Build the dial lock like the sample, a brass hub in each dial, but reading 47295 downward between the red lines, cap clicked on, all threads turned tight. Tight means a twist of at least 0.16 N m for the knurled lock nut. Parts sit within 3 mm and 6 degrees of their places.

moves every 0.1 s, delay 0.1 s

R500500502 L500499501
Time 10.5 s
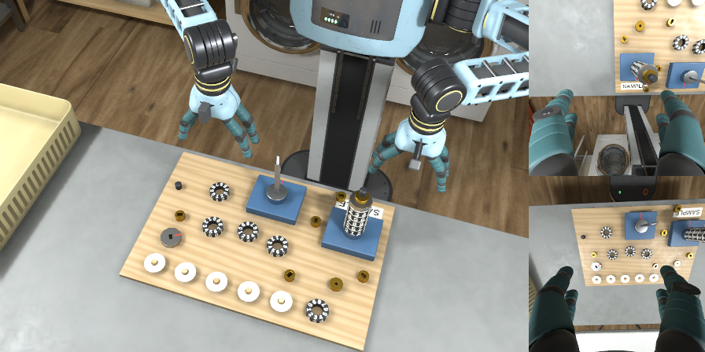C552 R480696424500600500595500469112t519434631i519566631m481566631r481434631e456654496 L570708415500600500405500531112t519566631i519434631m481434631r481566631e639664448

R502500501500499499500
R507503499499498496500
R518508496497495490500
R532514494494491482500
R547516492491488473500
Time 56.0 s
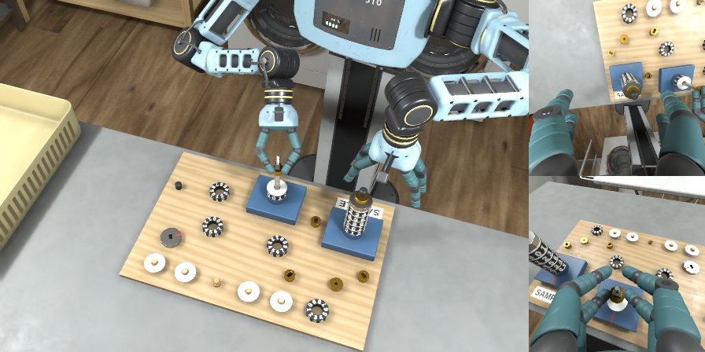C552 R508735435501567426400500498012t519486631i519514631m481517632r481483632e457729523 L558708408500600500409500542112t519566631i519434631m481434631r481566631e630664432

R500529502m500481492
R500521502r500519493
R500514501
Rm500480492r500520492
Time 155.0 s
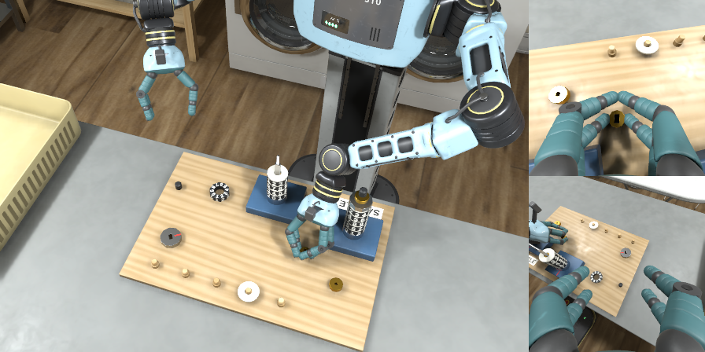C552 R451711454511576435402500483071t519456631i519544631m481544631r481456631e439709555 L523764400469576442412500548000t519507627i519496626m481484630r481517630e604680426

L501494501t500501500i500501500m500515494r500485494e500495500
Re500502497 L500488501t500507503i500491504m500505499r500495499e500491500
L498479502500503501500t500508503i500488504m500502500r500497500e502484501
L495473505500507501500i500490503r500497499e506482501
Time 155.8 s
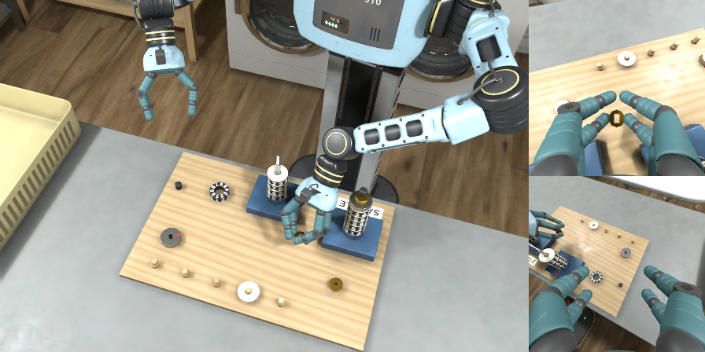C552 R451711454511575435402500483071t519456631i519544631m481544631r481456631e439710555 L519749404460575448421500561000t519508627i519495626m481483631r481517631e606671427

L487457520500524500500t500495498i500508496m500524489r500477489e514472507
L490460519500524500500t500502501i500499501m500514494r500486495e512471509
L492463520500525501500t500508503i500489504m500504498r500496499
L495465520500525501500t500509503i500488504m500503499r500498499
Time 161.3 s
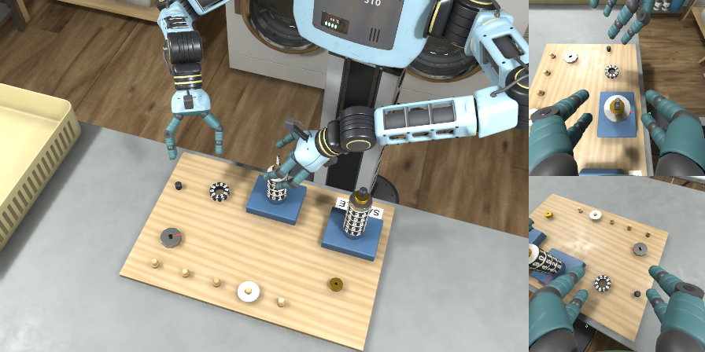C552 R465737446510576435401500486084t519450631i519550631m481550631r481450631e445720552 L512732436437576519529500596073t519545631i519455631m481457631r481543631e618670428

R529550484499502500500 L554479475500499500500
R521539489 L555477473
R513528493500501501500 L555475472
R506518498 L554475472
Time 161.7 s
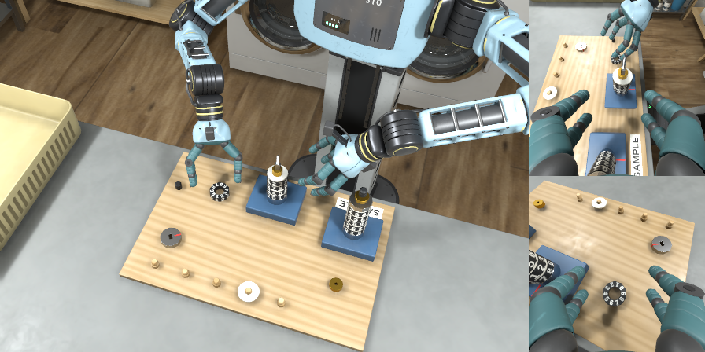C552 R474753440508575435401500488084t519450631i519550631m481550631r481450631e452729549 L530725427437575518528501596072t519544631i519456631m481456631r481544631e636671433

R503512500 L554474472500499500500e537503523
R501508501 L555474474
R500506501 L556474476
R500505501 L558476480
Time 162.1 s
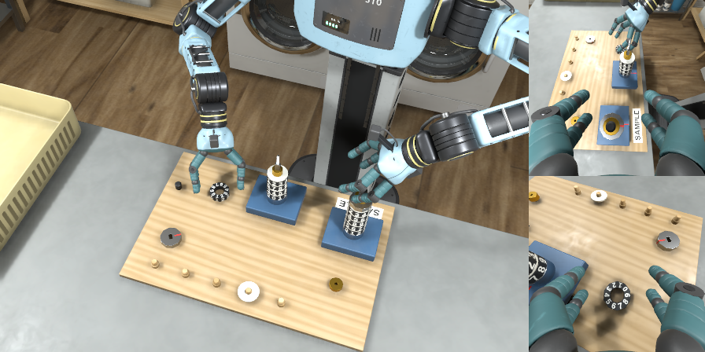C552 R475757440507575435401500488084t519450631i519550631m481550631r481450631e454731549 L549717418436575517526501596072t519544631i519456631m481456631r481544631e651673442

L559478482
R500502501 L561480484
L561482485500500499500
L559483485
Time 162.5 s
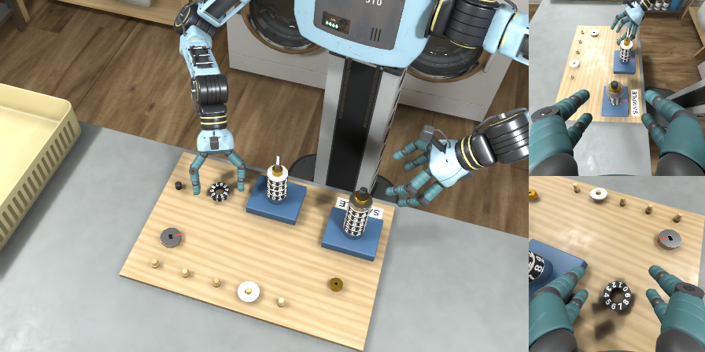C552 R475759440507575435401500488084t519450631i519550631m481550631r481450631e454731549 L570709411436575517526501596072t519544631i519456631m481456631r481544631e661676451

L554485485
L542488487
L528491491
L515495495
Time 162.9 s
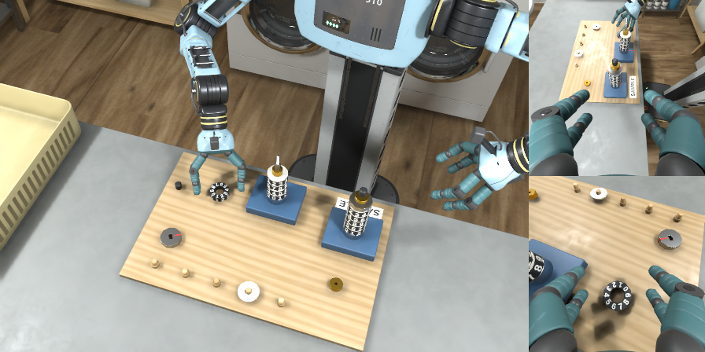C552 R475759440507575435401500488084t519450631i519550631m481550631r481450631e454731549 L587705407436575517526501597072t519544631i519456631m481456631r481544631e666679458

hold
hold
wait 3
L499499502
L498499502
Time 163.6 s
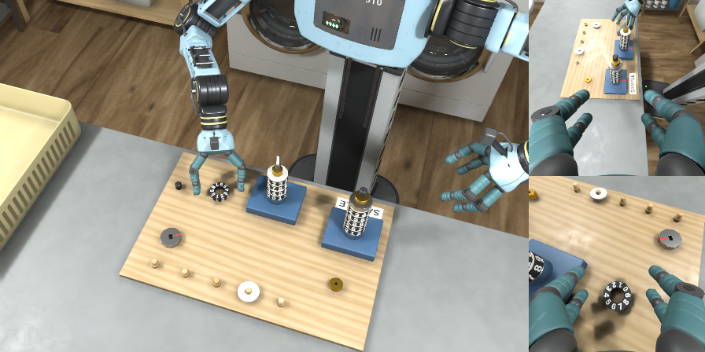C552 R475759440507575435401500488084t519450631i519550631m481550631r481450631e454731549 L590704406437575517526500596072t519544631i519456631m481456631r481544631e667679458

hold
hold
hold
R500502501t500506500i500495500m500495500r500507500
R500505501t500512500i500489500m500489500r500513500
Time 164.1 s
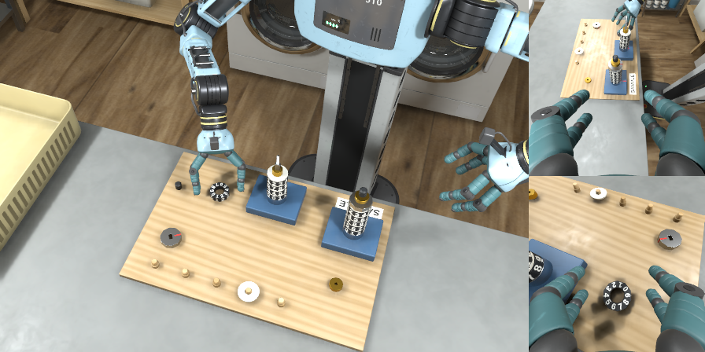C552 R475759440507575435401500488084t519450631i519550631m481550631r481450631e454731549 L589704406437575517526500596072t519544631i519456631m481456631r481544631e666679458

R500510501t500512500i500489500
R500512501t500512500i500489500m500489500r500512500
R500511501t500512500i500489500m500489500r500512500
R500509501t500512500i500489500m500489500r500512500
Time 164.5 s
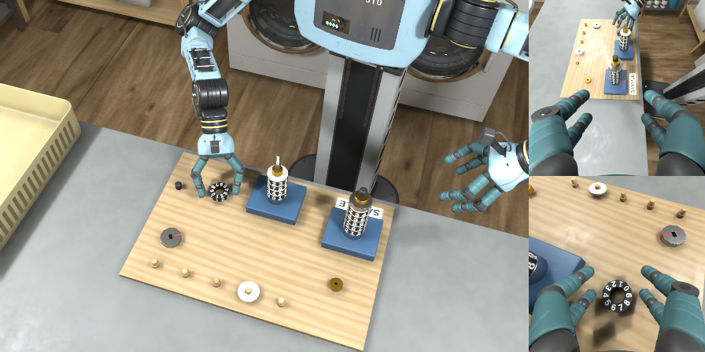C552 R475762440507575435401500488058t519464631i519539631m481539632r481463631e455732550 L589704406437575517526500596072t519544631i519456631m481456631r481544631e666679458

Rt500505500i500489500m500488500r500505500
Rt500504500i500495500m500495500r500505500
Rt500501500m500499500r500501500
Rt500506499i500493498m500492498r500509498
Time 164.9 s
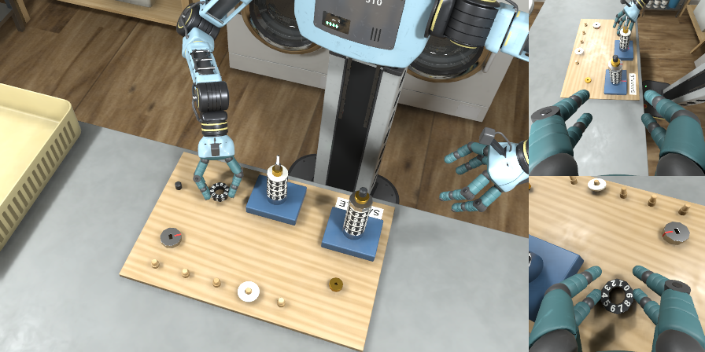C552 R475764440507575435401500488039t519473631i519529632m481530632r481470631e455732550 L589704406437575517526500596072t519544631i519456631m481456631r481544631e666679458

Rt500512497i500483495m500481495r500519495
Rt500516495i500476492m500474492r500526492
R499495501t500496501i500503501m500496500r500503500
R499490502500499500500i500510503m500495499
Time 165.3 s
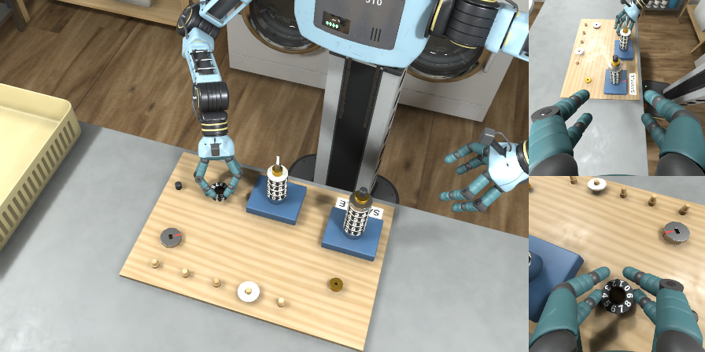C552 R475764440507576435401500488010t519486628i519512627m481529631r481473631e455732550 L589704406437575517526500596072t519544631i519456631m481456631r481544631e666679458

R500483501500496500500t500489503m500495500r500503500
R501479501500492500500m500493499r500505500
R501472501500487499500
R502467501500482499500m500492499r500507499
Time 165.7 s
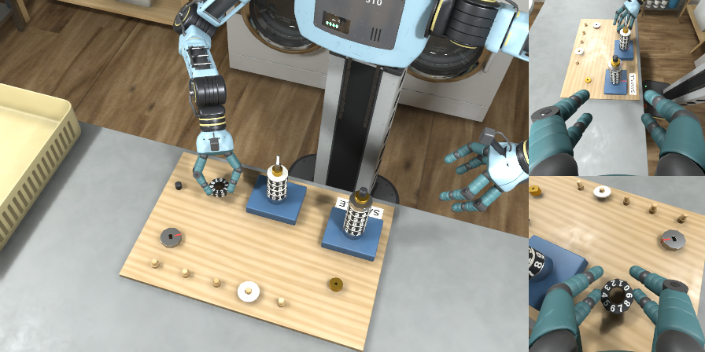C552 R475758440511576435402500483034t519475631i519525631m481529632r481471632e454731549 L589704406437575517526500596072t519544631i519456631m481456631r481544631e666679458

R504462501500479500500m500492499r500508499
R506461501500477500500m500491499
R509459501500476500500m500491498r500509498
R511459501500476500500m500490498r500510498
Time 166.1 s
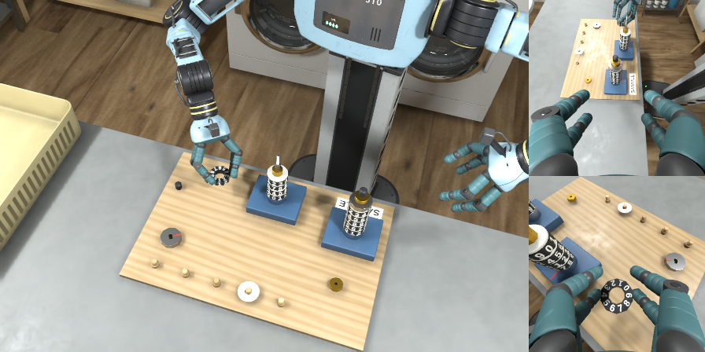C552 R477746440526576440409500459034t519474631i519525631m481529632r481471632e448725546 L589704406437575517526500596072t519544631i519456631m481456631r481544631e666679458

R515459501500476500500r500511498
R518460500500477499500m500489498
R523461499500477499500r500512497
R526462498500477499500m500488497
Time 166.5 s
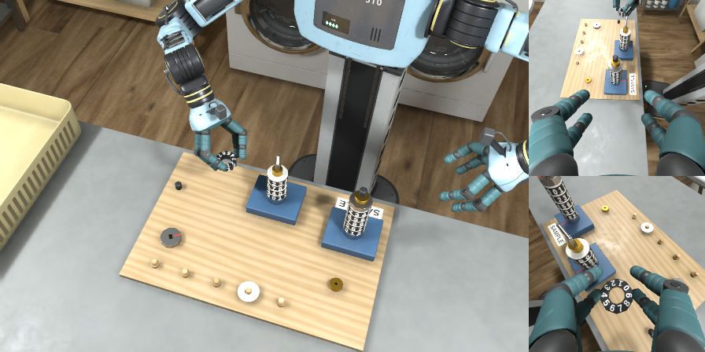C552 R482732440542576450423500436034t519474631i519525631m481528632r481471632e446721538 L589704406437575517526500596072t519544631i519456631m481456631r481544631e666679458

R531463497500476500500r500513497
R534465496500476500500m500487497r500514497
R539470494500476500500
R542476493500477500500m500486496r500515496
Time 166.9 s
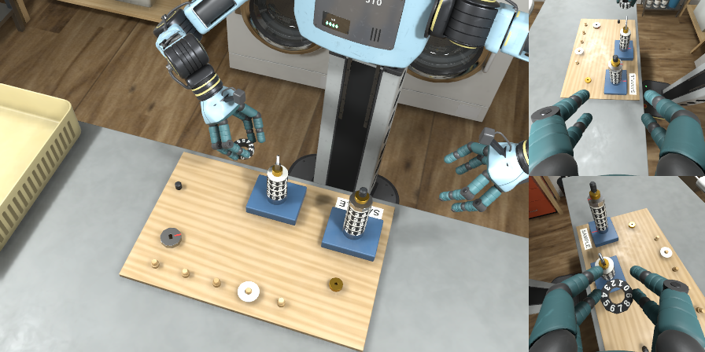C552 R494719439554576464445500417034t519474631i519525631m481528632r481471632e447718524 L589704406437575517526500596072t519544631i519456631m481456631r481544631e666679458

R543487493499479499500
R539498494499482499500m500485496r500516496
R528508496499488499500m500484496r500516496
R516514498500493500500r500517496
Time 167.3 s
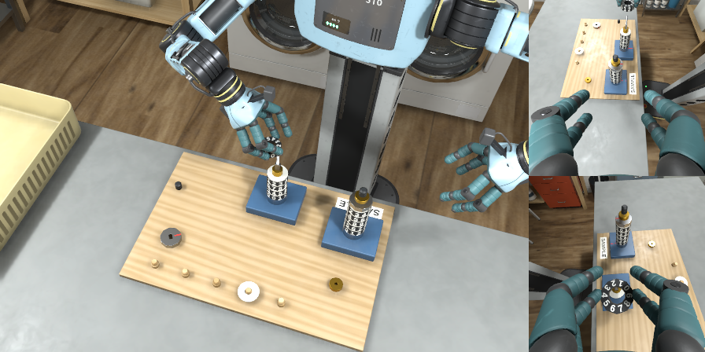C552 R508716437562576478467500406034t519474631i519525631m481529631r481472631e452715511 L590704406437575517526500596072t519544631i519456631m481456631r481544631e666679458

R506516500500497500500m500483496
R501516501r500518495
R500514502m500482495
R500511502r500519495
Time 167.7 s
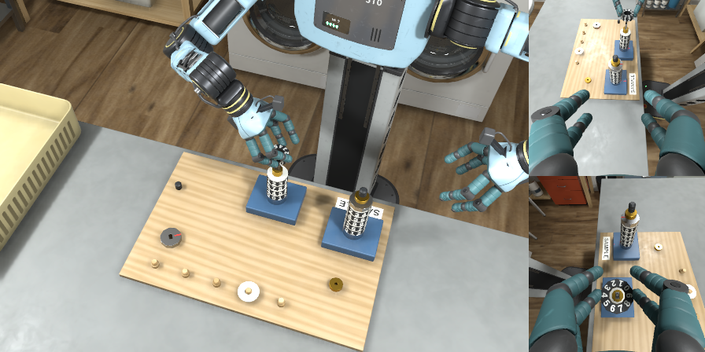C552 R511721436563576481471500404034t519474631i519525631m481529631r481472631e455717509 L589704406437575517526500596072t519544631i519456631m481456631r481544631e666679458

R500508502m500481495
R499506501r500520495
Rm500480494
hold
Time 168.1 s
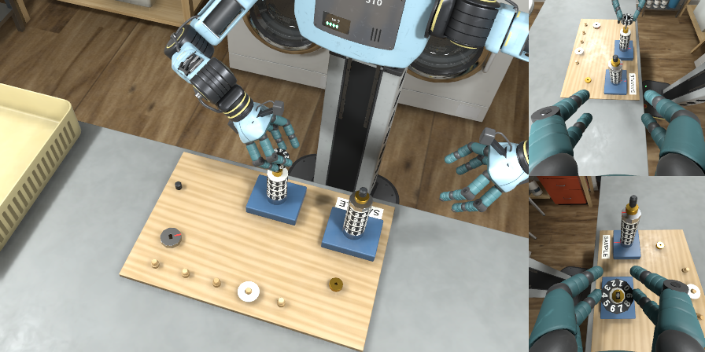C552 R511724436563576481471500404034t519474631i519525631m481528631r481472631e455719511 L590704406437575517526500596072t519544631i519456631m481456631r481544631e666679458

Rm500479494r500521494
hold
Rm500478494r500522494
hold
Rm500477493r500523493
R499499502
Rm500476493r500524493
hold
Rr500525492
Rm500475492
Rr500526492
Rm500474492
hold
Rr500527491
Rm500473491
Rm500472491r500528491
hold
R499502502t500492500i500509500m500480493r500520493
R500507501500499500500m500481494r500519493
R500512501i500507500m500482494r500518493
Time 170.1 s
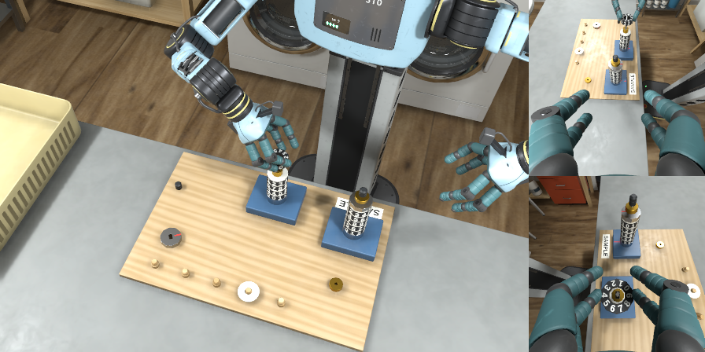C552 R511724436563576481471500404037t519473631i519526631m481528631r481472631e455719511 L590704406437575517526500596072t519544631i519456631m481456631r481544631e666679458

R500516501m500483494r500517494
R500517501m500483495r500516495
R500516501m500484495
R500513501m500485496r500515496
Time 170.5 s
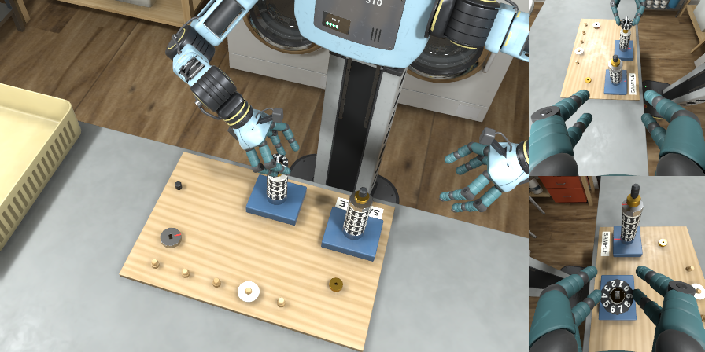C552 R511730436563576482472500404050t519467631i519533631m481528631r481472630e455721512 L590704406437575517526500596072t519544631i519456631m481456631r481544631e666679458

R499511502m500486496r500514496
R499508502m500487496r500513497
Rm500488497r500512497
Rm500489497r500511497
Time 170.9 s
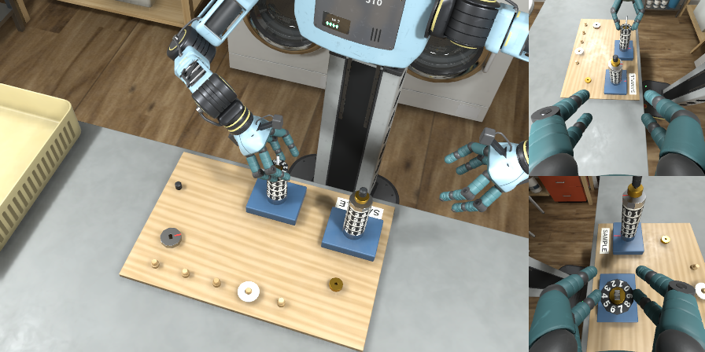C552 R511734436563576482472500404050t519467631i519533631m481529630r481472630e455722514 L590704406437575517526500596072t519544631i519456631m481456631r481544631e666679458

Rr500510498
Rm500490498r500509498
Rm500491498r500508498
R500499502500499500500t500490500i500510500m500502500r500497500
Rt500483500i500518500m500513501r500486501
R501497501m500517501r500482501
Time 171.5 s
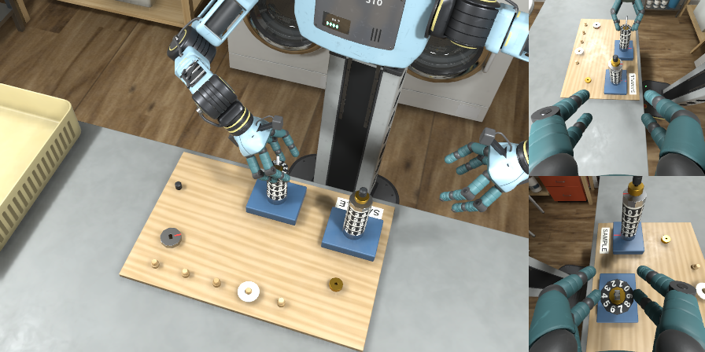C552 R511734436563576482472500404059t519462631i519537631m481530630r481470630e455722514 L590704406437575517526500596072t519544631i519456631m481456631r481544631e666679458

R505493499499501500500m500518501r500482501
R511486493499504500500r500488500
R516478485499509499500m500507500
R515474472499515498500
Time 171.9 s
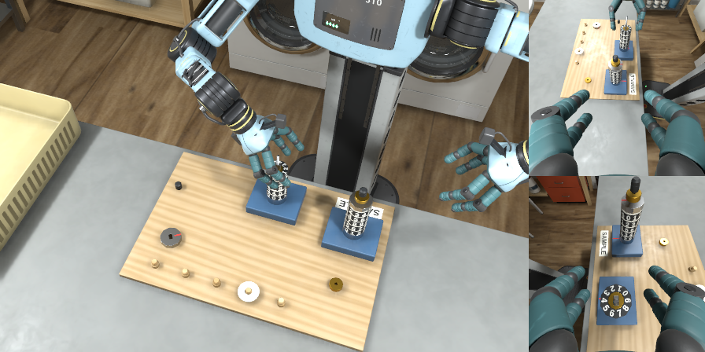C552 R513731435562576480470500405084t519450631i519550631m481548632r481452631e456722512 L589704406437575517526500596072t519544631i519456631m481456631r481544631e666679458

R507475456499519497500
R496483444498522497500
R485494438498523497500
R477506439497524498500
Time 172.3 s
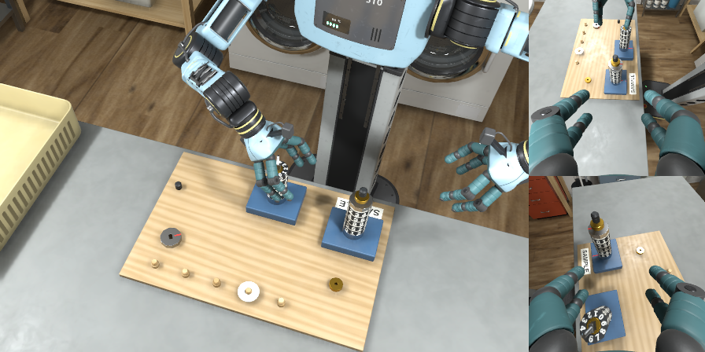C552 R516724419559574466450500413085t519450631i519551631m481550632r481450631e460718504 L590704406437575517526500596072t519544631i519456631m481456631r481544631e666679458

R471516442497525498500 L499499502
R469524446497525498500
R468533449497525498500
R469540453496525499500
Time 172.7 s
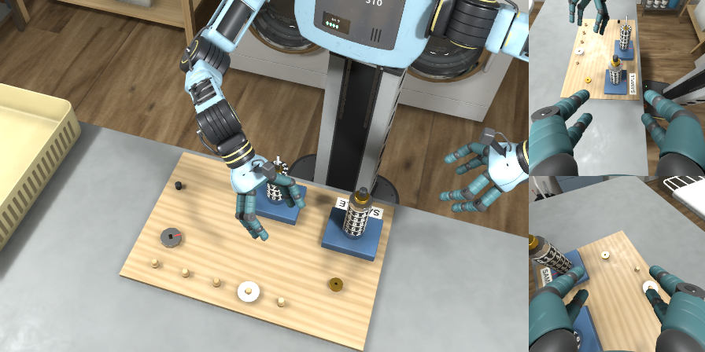C552 R507729398549571450428501431085t519450631i519551631m481550632r481450631e466716497 L589704406437575517526500596072t519544631i519456631m481456631r481544631e667679458

R471547458496526499500
R475548464496524499500
R481546471497522499500
R487539479497517500500
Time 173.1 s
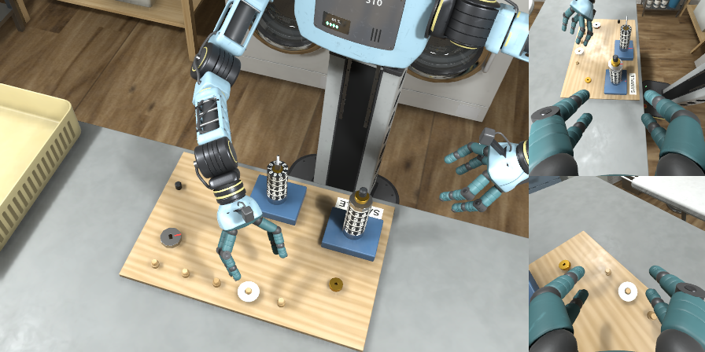C552 R498745382534568436411501454085t519450631i519551631m481550632r481450631e472717494 L589704406437575517526500596072t519544631i519456631m481456631r481544631e667679458

R492530487498512501500
R496521494498507501500
R497514498499504500500
R499510501
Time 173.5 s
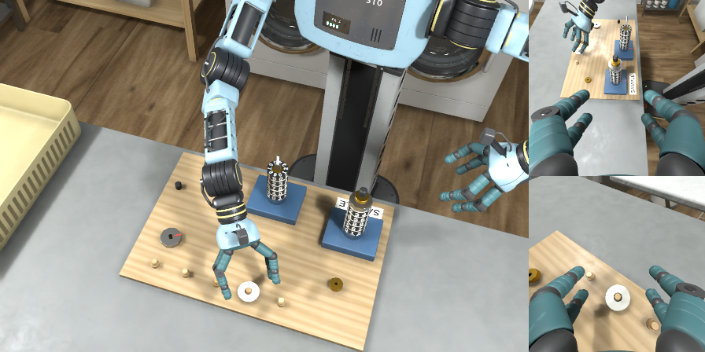C552 R495755377525567430406500466085t519450631i519551631m481550632r481450631e477719492 L590704406437575517526500596072t519544631i519456631m481456631r481544631e667679458

R499508501
R500506502
R500504502
R500502502
